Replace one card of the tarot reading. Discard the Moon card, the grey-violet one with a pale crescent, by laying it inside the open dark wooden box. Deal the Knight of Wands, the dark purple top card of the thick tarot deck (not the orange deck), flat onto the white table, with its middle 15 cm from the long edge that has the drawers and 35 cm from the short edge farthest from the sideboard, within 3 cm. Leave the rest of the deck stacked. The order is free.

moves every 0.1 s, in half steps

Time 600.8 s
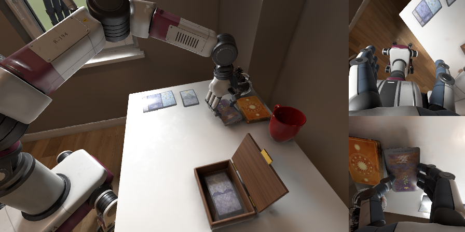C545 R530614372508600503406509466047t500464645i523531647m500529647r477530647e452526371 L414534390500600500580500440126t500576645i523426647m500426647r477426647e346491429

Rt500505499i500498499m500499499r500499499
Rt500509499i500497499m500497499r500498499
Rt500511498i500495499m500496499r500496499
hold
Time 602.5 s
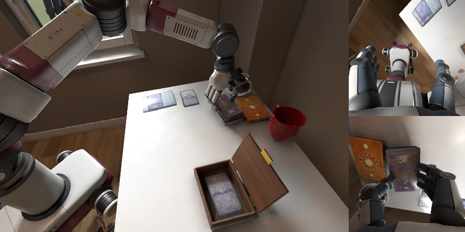C545 R530608372508600503406509466047t500466645i523531647m500530646r477530646e451521370 L414534390500600500580500440126t500576645i523426647m500426647r477426647e346491429

R501500498e517466473
Re516466470
R492500497500502500500e509470477
R482502495
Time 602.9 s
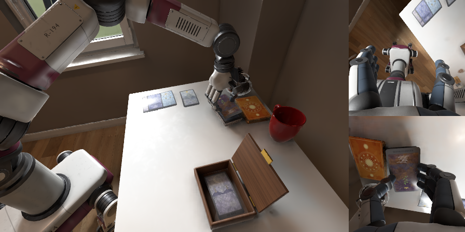C545 R530607372508600503406509466047t500466645i523531647m500530646r477530646e454514364 L414534390500600500580500440126t500576645i523426647m500426647r477426647e346491429

R461504482499504502500
R439504472500506503500
R420504464499508504500
R408502460499508504500
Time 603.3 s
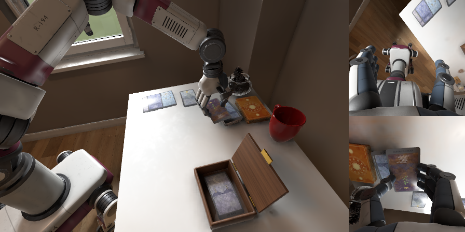C545 R518608366507600503405507470047t500466645i523531647m500530646r477530646e447507365 L414534390500600500580500440126t500576645i523426647m500426647r477426647e346491429

R401504457499508504500
R399506456497508505500e453454497
R400506454497510505500e456456493
R402506455498510506500
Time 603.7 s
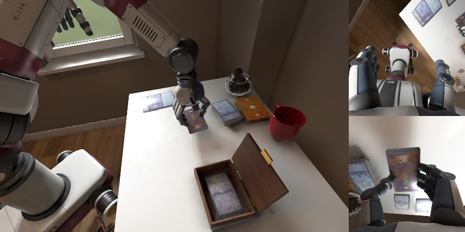C545 R497610357505600501403505476047t500466645i523531647m500530646r477530646e437497365 L414534391500600500580500440126t500576645i523426647m500426647r477426647e346491429

R402504455498508506500
R399508456498508506500
R410516461498508506500
R422528465499508504500
